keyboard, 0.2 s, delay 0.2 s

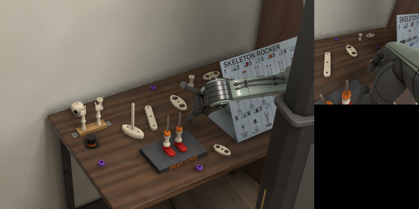R 158 1068 1388, -35 92 16, 40 0 92, 20, tips 22 29 128, 23 84 131, 8 53 89, -13 48 79. Base. Camera 1216, 2 60 80, 100 -3 0

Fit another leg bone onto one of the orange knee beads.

> a5 r13 w35 k1 e5
